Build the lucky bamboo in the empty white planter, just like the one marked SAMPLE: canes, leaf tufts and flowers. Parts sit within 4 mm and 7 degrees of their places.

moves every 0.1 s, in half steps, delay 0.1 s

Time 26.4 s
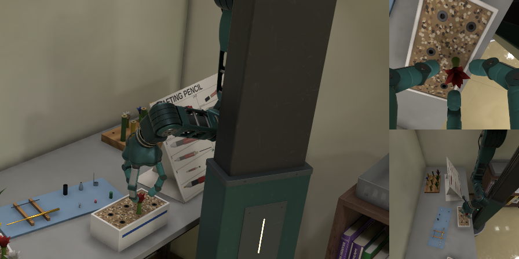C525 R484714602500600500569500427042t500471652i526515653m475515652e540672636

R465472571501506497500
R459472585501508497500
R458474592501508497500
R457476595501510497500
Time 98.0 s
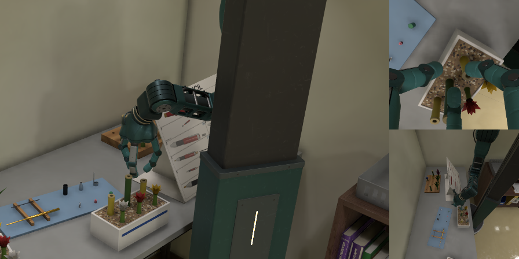C525 R481710622503600501576498435032t500475652i521512653m479512652e546666648

R439464582501534497500
R445470592502536499500
R454476597502536499500
R463480601503536501500
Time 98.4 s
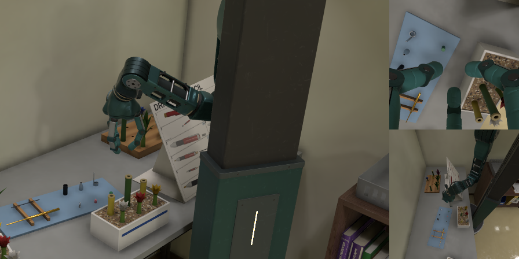C525 R468701641505600499556496417032t500475652i521512653m479512652e536668639

R474484604503538501500
R482488607503538501500
R489490608504538503500
R497494610504538503500
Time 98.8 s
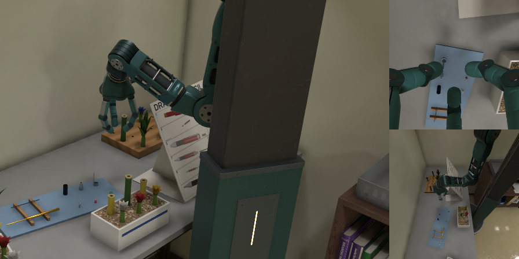C525 R463698663505600498532496405032t500475652i521512653m479512652e526668638

R504498611504540503500
R509502608504538503500
R516504607504538503500
R520506607504538503500
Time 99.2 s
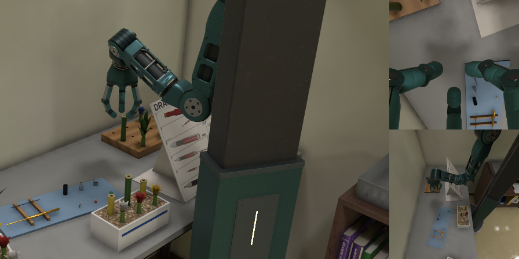C525 R464698686502600498505498400032t500475652i521512653m479512652e519667643

R525506607504538503500
R529508607503538501500
R533510605503538501500
R536512603504538500500
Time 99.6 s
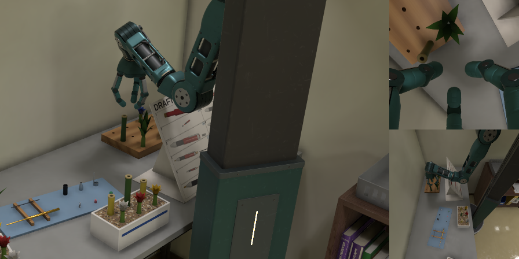C525 R470699709501600498478498403032t500475652i521512653m479512652e514665651

R540512601504538500500
R543512599503538501500
R545514598503538501500
R547516597503536501500
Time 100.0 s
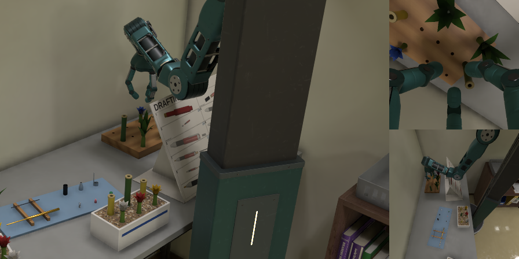C525 R479702730500600499452499413032t500475652i521512653m479512652e510661663

R549518597502536499500
R552520595502538499500
R553520592502538499500
R550520582502534499500
